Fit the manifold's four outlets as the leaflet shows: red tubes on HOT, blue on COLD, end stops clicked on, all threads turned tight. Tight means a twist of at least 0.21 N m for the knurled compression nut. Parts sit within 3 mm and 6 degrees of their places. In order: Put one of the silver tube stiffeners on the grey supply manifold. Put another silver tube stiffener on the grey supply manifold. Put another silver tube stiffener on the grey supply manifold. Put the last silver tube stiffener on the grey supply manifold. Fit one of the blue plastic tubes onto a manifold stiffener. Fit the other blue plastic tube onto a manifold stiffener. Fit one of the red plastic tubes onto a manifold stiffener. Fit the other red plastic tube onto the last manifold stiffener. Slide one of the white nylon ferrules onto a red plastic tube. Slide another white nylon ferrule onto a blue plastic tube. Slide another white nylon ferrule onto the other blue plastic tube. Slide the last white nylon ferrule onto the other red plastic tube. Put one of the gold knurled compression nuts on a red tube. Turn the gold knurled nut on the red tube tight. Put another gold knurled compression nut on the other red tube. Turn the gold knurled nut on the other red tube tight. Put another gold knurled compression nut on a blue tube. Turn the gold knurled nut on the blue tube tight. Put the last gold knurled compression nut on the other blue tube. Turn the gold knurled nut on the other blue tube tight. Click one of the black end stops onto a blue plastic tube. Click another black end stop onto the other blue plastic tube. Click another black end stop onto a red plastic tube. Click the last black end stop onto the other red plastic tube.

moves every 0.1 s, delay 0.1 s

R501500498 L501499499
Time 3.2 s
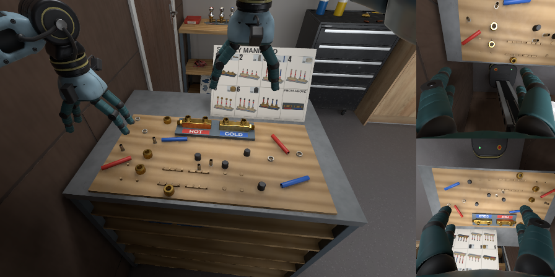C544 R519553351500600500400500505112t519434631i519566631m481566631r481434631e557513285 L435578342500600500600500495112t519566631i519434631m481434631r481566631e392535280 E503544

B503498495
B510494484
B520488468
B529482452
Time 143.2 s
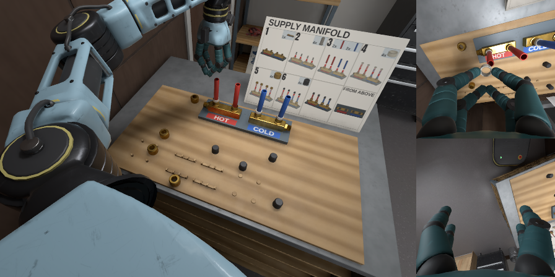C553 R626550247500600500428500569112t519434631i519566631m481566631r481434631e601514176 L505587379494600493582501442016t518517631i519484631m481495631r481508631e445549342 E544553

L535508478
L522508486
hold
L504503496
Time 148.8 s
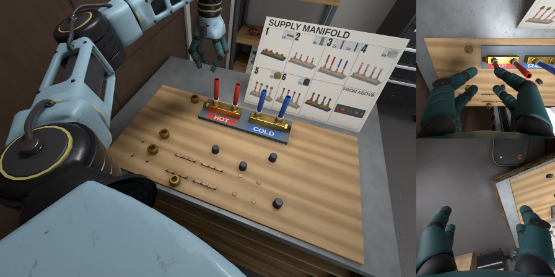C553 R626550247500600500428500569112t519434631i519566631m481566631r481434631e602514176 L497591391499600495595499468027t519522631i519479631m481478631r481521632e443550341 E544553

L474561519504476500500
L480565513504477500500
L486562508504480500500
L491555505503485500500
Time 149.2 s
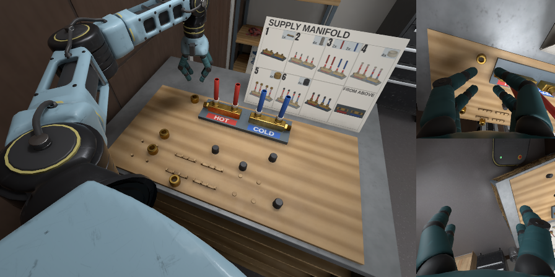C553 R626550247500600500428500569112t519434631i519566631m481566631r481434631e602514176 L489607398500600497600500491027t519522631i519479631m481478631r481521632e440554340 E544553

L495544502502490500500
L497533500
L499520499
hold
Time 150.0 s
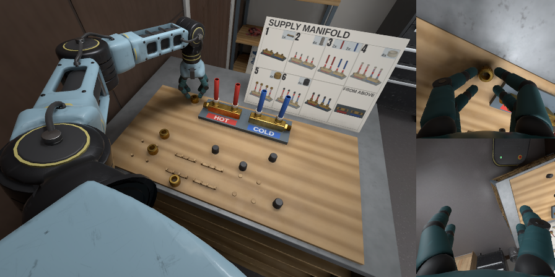C553 R626550247500600500428500569112t519434631i519566631m481566631r481434631e602514176 L487625399500600500600500505027t519522631i519479631m481478631r481521632e440559339 E544553

hold
hold
L501499498
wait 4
L500504499t500498500i500503500m500505499r500495499
L500508499t500497499i500505499m500506498r500493498
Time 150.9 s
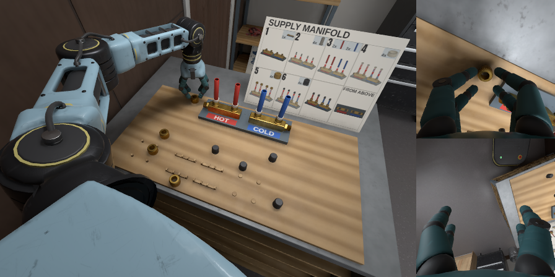C553 R626550247500600500428500569112t519434631i519566631m481566631r481434631e602514176 L487625399500600500600500505027t519522631i519479631m481478631r481521631e440559340 E544553

L499513499t500498500i500503500m500504499r500496499
L499514499i500500501m500499500r500501500
L499512499i500499501m500498501r500503501
L500509498i500499500
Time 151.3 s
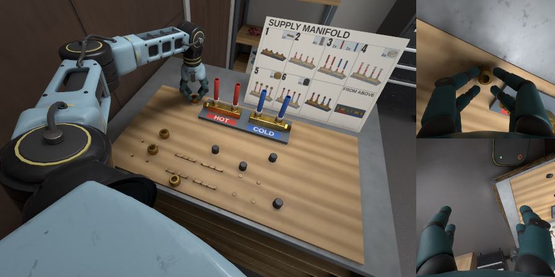C553 R626550247500600500428500569112t519434631i519566631m481566631r481434631e602514176 L487629399500600499600500505021t519519631i519482631m481482630r481517630e440560340 E544553

hold
hold
hold
hold
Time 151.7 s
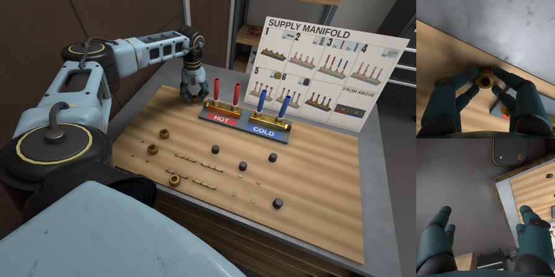C553 R626550247500600500428500569112t519434631i519566631m481566631r481434631e602514176 L487631399500600500600500505022t519519631i519481631m481480631r481519631e441561340 E544553

Lt500495500i500505500m500505500r500495500
L499499499
Lt500495500m500505500r500495500
Lt500495500i500505500m500505500r500495500
Lt500495500i500505500m500505500r500495500
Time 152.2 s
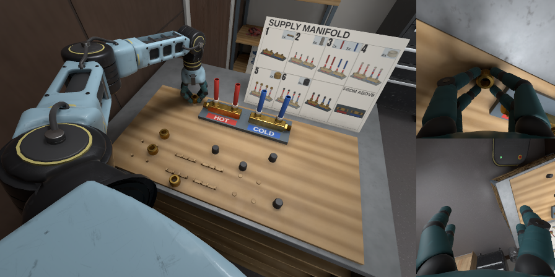C553 R626550247500600500428500569112t519434631i519566631m481566631r481434631e602514176 L487631399500600500600500505013t519514631i519485631m481485631r481514631e441561340 E544553

Lt500499500i500505500m500505500r500495500
Lt500501500i500506500m500500499r500494500
Li500506499m500500499r500494499
Li500507499r500493499
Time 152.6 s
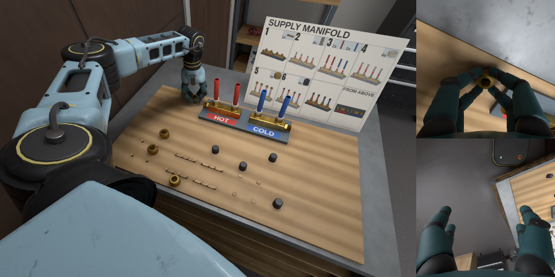C553 R626550247500600500428500569112t519434631i519566631m481566631r481434631e602514176 L487631399500600500600500505009t519513631i519488632m481488632r481512632e441561340 E544553

L500498499t500499500i500506499r500495499
L500488499t500495498i500508496m500507498r500491496
L500477499500499499500t500491496i500514493m500512495r500486493
L501464498500495499500t500490496i500517491m500515494r500482491
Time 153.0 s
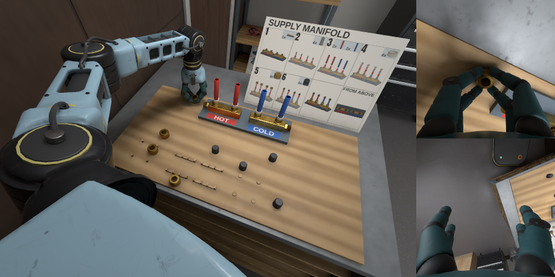C553 R626550247500600500428500569112t519434631i519566631m481566631r481434631e602514176 L487629399500600500600500505006t519512631i519489632m481488631r481510632e440560339 E544553

L502456496500490500500
L504451495500484500500i500516493r500484492
L505448494500480500500m500512495
L508446493500477500500i500515493
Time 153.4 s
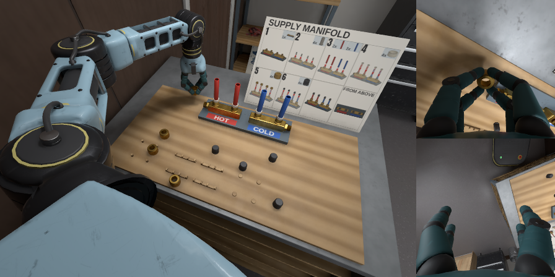C553 R626550247500600500428500569112t519434631i519566631m481566631r481434631e602514176 L488618398500600500599500514003t519510630i519490631m481490630r481509632e439557339 E544553

L509445491500475500500
L513446488499475500500
L516447485499474500500e508485504
L521451481499475501500e512485503
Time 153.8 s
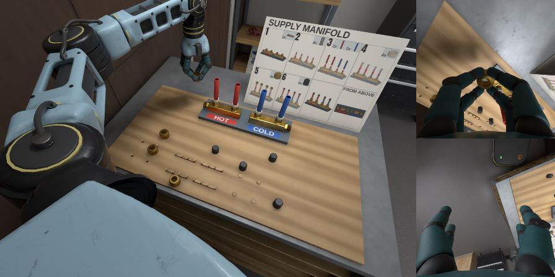C553 R626550247500600500428500569112t519434631i519566631m481566631r481434631e602514176 L490601396501600500592499539003t519510630i519490631m481490630r481509632e438553339 E544553

L525455478499475501500
L529464474500476501500
L532473472500477500500
L533485471500480500500
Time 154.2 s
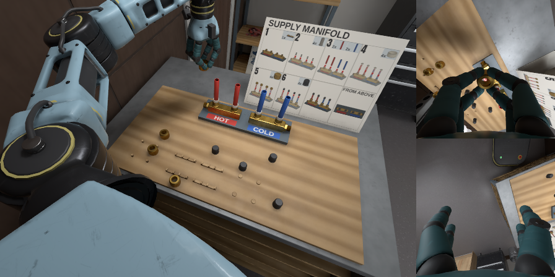C553 R626550247500600500428500569112t519434631i519566631m481566631r481434631e602514176 L498587390500600500578500562003t519510630i519490631m481490630r481509632e441549341 E544553

L531495472499484500500
L525504477499489500500
L518509483
L510508490
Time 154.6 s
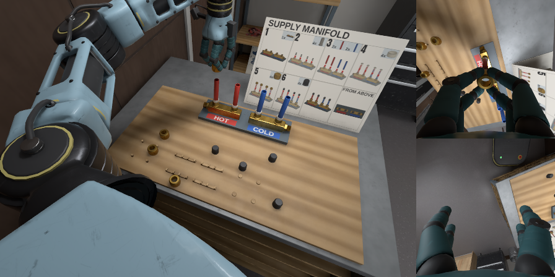C553 R626550247500600500428500569112t519434631i519566631m481566631r481434631e601514176 L508585381500600500564500577003t519510630i519490631m481490630r481509632e446549342 E544553

hold
hold
L500500498
hold
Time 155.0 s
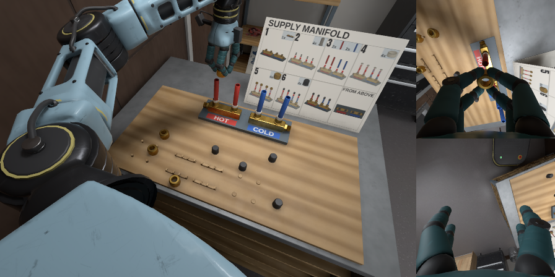C553 R626550247500600500428500569112t519434631i519566631m481566631r481434631e602514176 L510587380500600500563500578003t519510630i519490631m481490630r481509632e446550342 E544553

hold
L495501502
L491504505
L488506507
L489507507
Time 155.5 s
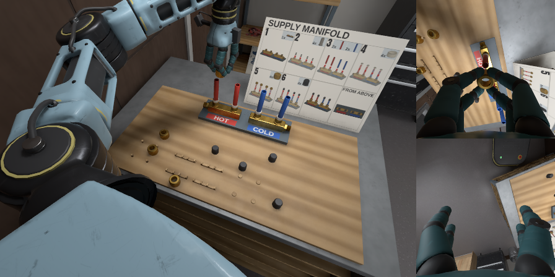C553 R626550247500600500428500569112t519434631i519566631m481566631r481434631e601514176 L508588381500600500563500578003t519510630i519490631m481490630r481509632e445550342 E544553

L492509505t499494497m501513494
L496511502
L498511500
L499511499
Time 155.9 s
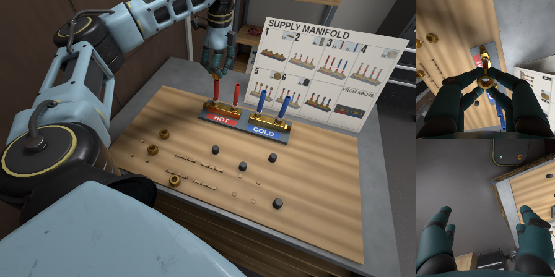C553 R626550247500600500428500569112t519434631i519566631m481566631r481434631e602514176 L507591382500600500563500578004t519510630i519490631m481490630r481509632e444551341 E544553

L499511499
L500511499
L499511499
L500510499
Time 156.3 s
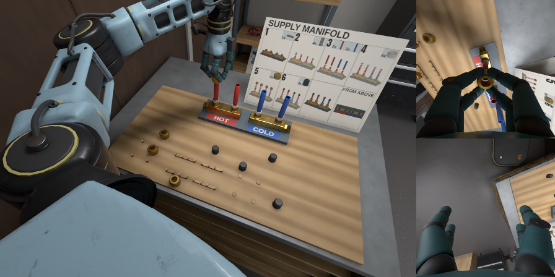C553 R626550247500600500428500569112t519434631i519566631m481566631r481434631e602514176 L507595382500600500563500578004t519510630i519490631m481490630r481509632e443552341 E544553

L499509499
L500508498
L499508498
L499509499
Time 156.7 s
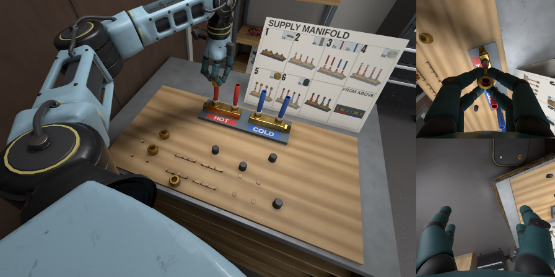C553 R626550247500600500428500569112t519434631i519566631m481566631r481434631e602514176 L507598382500600500563500578004t519510630i519490631m481490630r481509632e443553341 E544553

L499515499
L499522499
L499528499
L500531499
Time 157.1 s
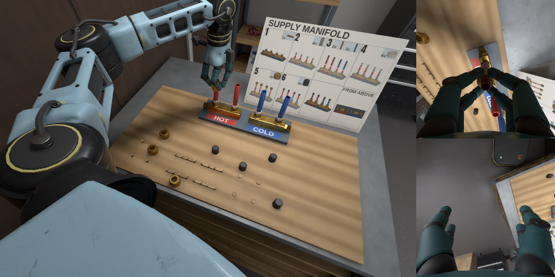C553 R626550247500600500428500569112t519434631i519566631m481566631r481434631e602514176 L507603382500600500563500578004t519510630i519490631m481490630r481509632e443554341 E544553

L499532499
L500530499
L499524499
L500516499
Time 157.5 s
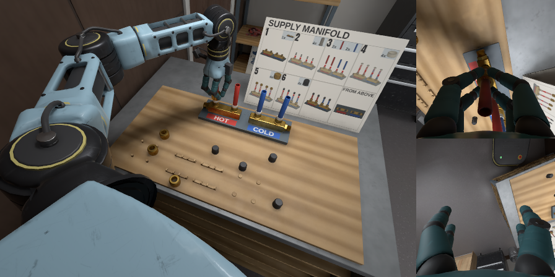C553 R626550247500600500428500569112t519434631i519566631m481566631r481434631e602514176 L507613382500600500563500578004t519510630i519490631m481490630r481509632e442557341 E544553

L499509499
L499505499
hold
hold
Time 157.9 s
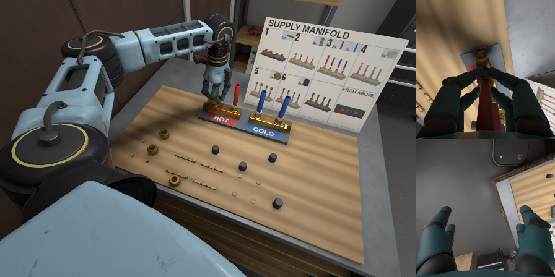C553 R626550247500600500428500569112t519434631i519566631m481566631r481434631e602514176 L507617382500600500563500578004t519510630i519490631m481490630r481509631e442558340 E544553

L500499499
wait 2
L500499499500523500500
L500500499501546499500t499494498i501515493m501514493r501484492
L500500499501565499500e501498501
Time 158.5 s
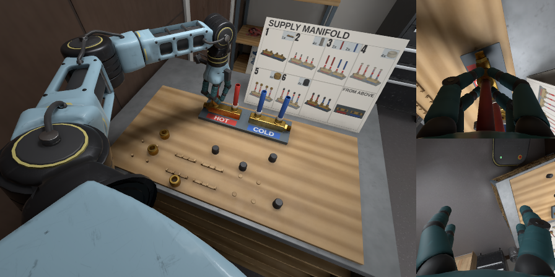C553 R626550247500600500428500569112t519434631i519566631m481566631r481434631e602514176 L507617382500600500576500565004t519510630i519490631m481490630r481509631e443558340 E544553

L500499499501572499500
L500499499500574500500
L500500499500575500500
L500500499500576500500
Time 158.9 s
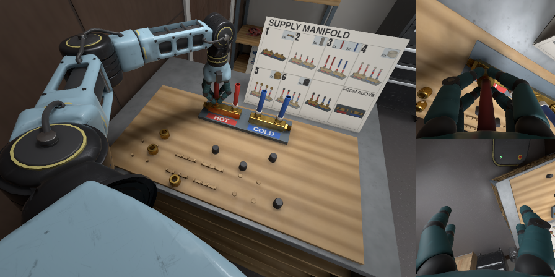C553 R626550247500600500428500569112t519434631i519566631m481566631r481434631e602514176 L507616382500600499600500491004t519510630i519490631m481490630r481509631e442557341 E544553

L500499499501576499500
L500499499501576499500
L500500499500576499500
L500500499500576500500e503498501
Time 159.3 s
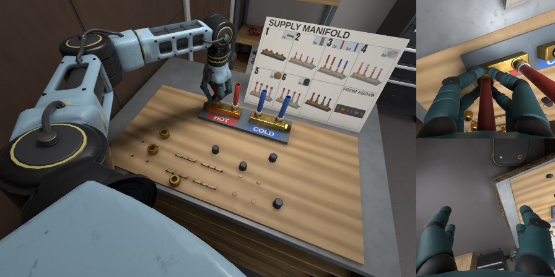C553 R626550247500600500428500569112t519434631i519566631m481566631r481434631e602514176 L507616382501600500569499427004t519510630i519490631m481490630r481509631e442558340 E544553

L500500499500576500500
L500499499501576500500
L500500499501575500500
L500500499501574500500
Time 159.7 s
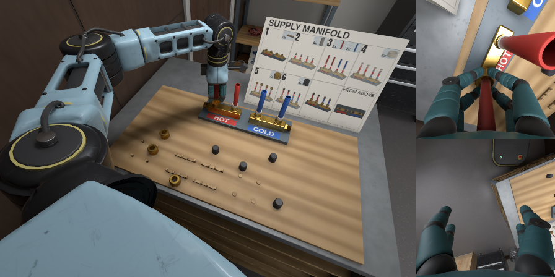C553 R626550247500600500428500569112t519434631i519566631m481566631r481434631e602514176 L507617382500600499493499400004t519510630i519490631m481491630r481509631e443557341 E544553

L500500499500569500500
L500499499500550500500
L500499499500529500500
hold
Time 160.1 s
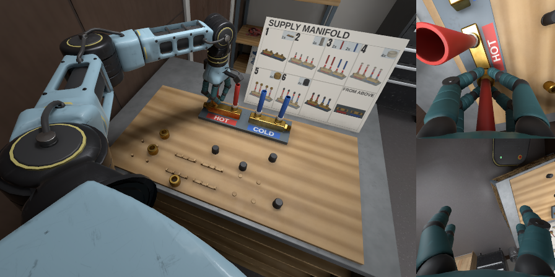C553 R626550247500600500428500569112t519434631i519566631m481566631r481434631e602514176 L507617383500600500429500430004t519510630i519491631m481491630r481509631e443557341 E544553

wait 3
Lt500496498i501511495m501510495r501488494
Lt500498500i500504499m500503499r500496499
Lt500501500i500499500m500499500r500501500
L500500498500496500500t500503500i500497500m500497500r500503500
L500500498500477500500t500505500i500495500m500495500r500504500
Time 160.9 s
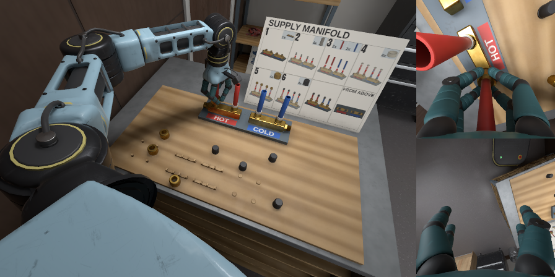C553 R626550247500600500428500569112t519434631i519566631m481566631r481434631e602514176 L507617383500600500427500432007t519512631i519489632m481489630r481511632e443557341 E544553

L500500499499455500500t500507500i500492499m500493500r500509499
L500500499499437500500t500506500i500492499m500492501r500509499e501498500
L500499499500429500500t500502500m500495501r500508499
L499499499500426500500i500499500m500499501r500501500
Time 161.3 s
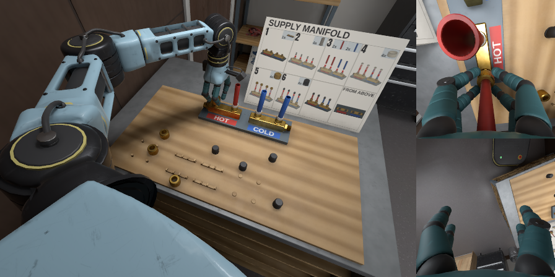C553 R626550247500600500428500569112t519434631i519566631m481566631r481434631e602514176 L507617382500600499456499410019t519518631i519482631m481483630r481518631e443557341 E544553

L499500499500425500500
L499500499500425500500
L499500499500425500500i500501500r500498500
L499499499500425500500
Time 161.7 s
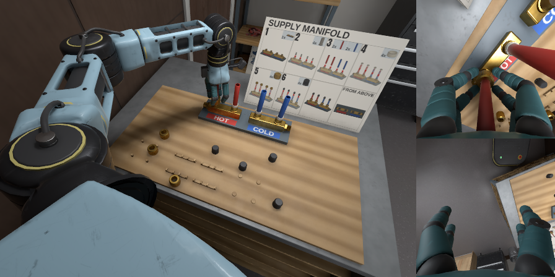C553 R626550247500600500428500569112t519434631i519566631m481566631r481434631e602514176 L507617382500600499545499411021t519518631i519481631m481482631r481519631e442557341 E544553

L499499499500424500500
L500499499500424500500
L500499499500425501500
L500500499500425501500e503499501
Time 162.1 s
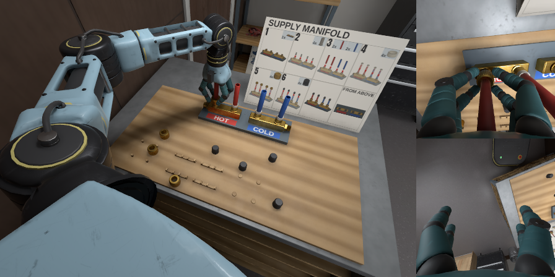C553 R626550247500600500428500569112t519434631i519566631m481566631r481434631e602514176 L507617383501600500593499463020t519518631i519482631m481482631r481518631e442558340 E544553

L500499499500425500500
L499499499500425500500
L499499499500425500500
L499499499499425500500
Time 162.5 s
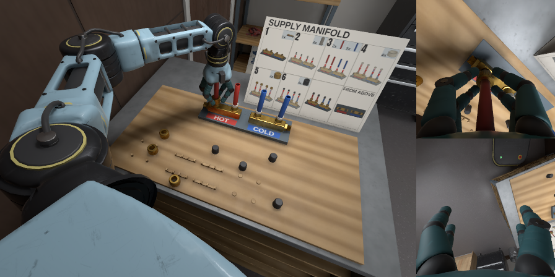C553 R626550247500600500428500569112t519434631i519566631m481566631r481434631e601514176 L507617383500600500591500542020t519518631i519482631m481482631r481518631e442557340 E544553

L500500499499425500500
L500500499500425500500
L500500499500425501500
L499499499500425501500e503499501
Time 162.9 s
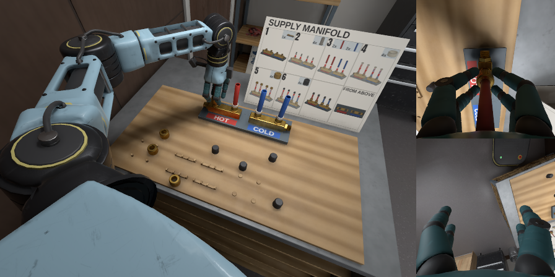C553 R626550247500600500428500569112t519434631i519566631m481566631r481434631e601514176 L507617383500600500521500598020t519518631i519482631m481482631r481518631e442558340 E544553

L499499499499425500500
L499499499500425500500
L499500499500425500500
L499500499500425500500
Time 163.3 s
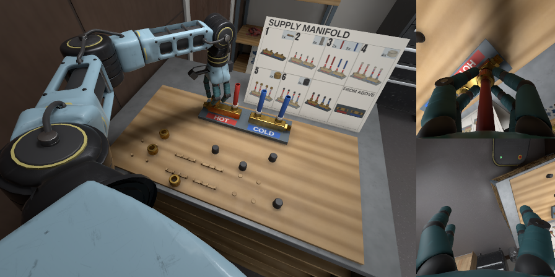C553 R626550247500600500428500569112t519434631i519566631m481566631r481434631e601514176 L507617383500600500443500582020t519518631i519482631m481482631r481518631e442558340 E544553

L500500499500424500500
L500499499499424500500
L500499499499428500500
L499499499500448500500
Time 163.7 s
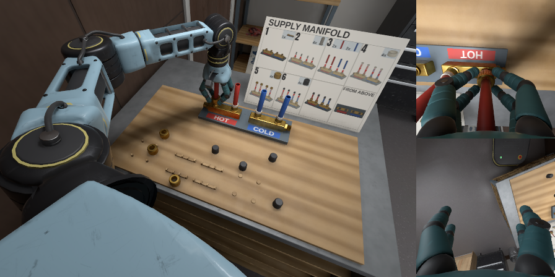C553 R626550247500600500428500569112t519434631i519566631m481566631r481434631e601514176 L507617383500600500401500513020t519518631i519482631m481482631r481518631e443559340 E544553

L499499499500470500500
hold
hold
hold
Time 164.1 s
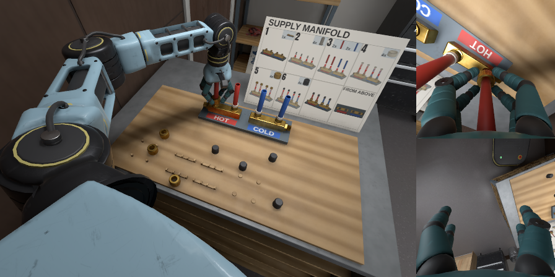C553 R626550247500600500428500569112t519434631i519566631m481566631r481434631e601514176 L507617383500600500402500478020t519518631i519482631m481482631r481518631e443559340 E544553

hold
Lt500496501i500505500m500505500r500495500
hold
Lt500496500m500506500r500495500
Lt500494500i500505500m500506500r500495500
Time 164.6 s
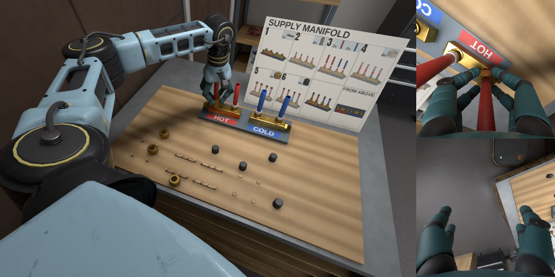C553 R626550247500600500428500569112t519434631i519566631m481566631r481434631e601514176 L507617383500600499403500478013t519515631i519485631m481486631r481514631e443559340 E544553

L500500499500501500500t500494500m500506500r500495500
L500500499500505500500t500494500i500502500m500506500r500500499e501498500
L500500499500524500500t500493499i500499500m500507499r500501499e502495501
L500500499500545500500t499497499i500503499m500505498r500496499
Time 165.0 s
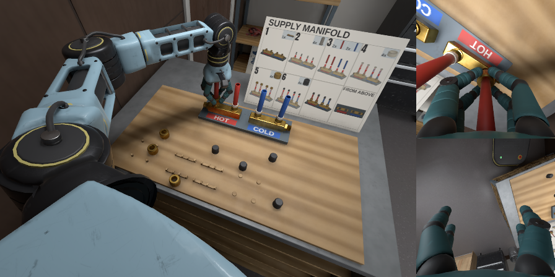C553 R626550247500600500428500569112t519434631i519566631m481566631r481434631e602514176 L507617383500600499402500481007t519511632i519487631m481489632r481513631e443558341 E544553

L500500499501563500500t499494497i500509497m500509496r500489497
L499500499501571500500t499491495i500514494m500514493r500484494
L499499499500574499500t499490495i500515493m500516492r500484493
L500499499500575500500
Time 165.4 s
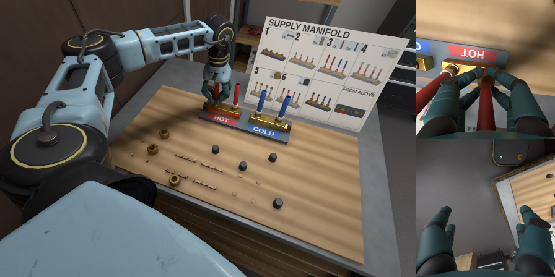C553 R626550247500600500428500569112t519434631i519566631m481566631r481434631e602514176 L507617383500600500410500544003t520508631i519489631m481491631r481510631e442558341 E544553

L500499499500576500500
L500499499501576500500
L500499499500576500500
L500499499500576500500
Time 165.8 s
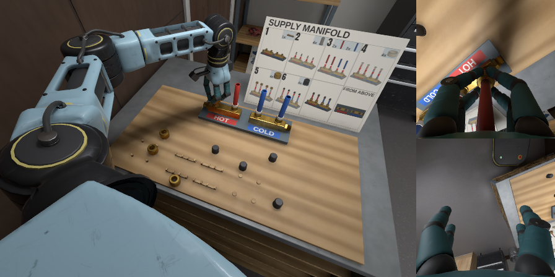C553 R626550247500600500428500569112t519434631i519566631m481566631r481434631e602514176 L507617382500600500462500592002t520508631i519490631m481492631r481510631e443558341 E544553

L500499499500576500500
L500499499501576499500
L500499499501576499500
L500499499501576499500e501497501
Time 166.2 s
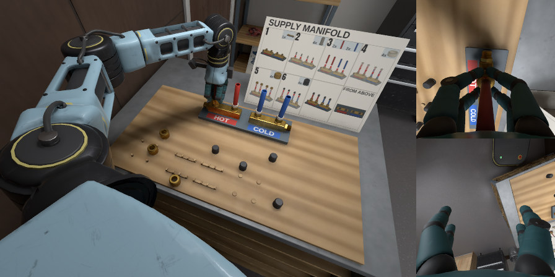C553 R626550247500600500428500569112t519434631i519566631m481566631r481434631e602514176 L507617382500600500551500586002t520508631i519490631m481492631r481510631e442558340 E544553

L500499499500576500500
L500499499500575500500
L500499499500575500500
L500499499500576499500
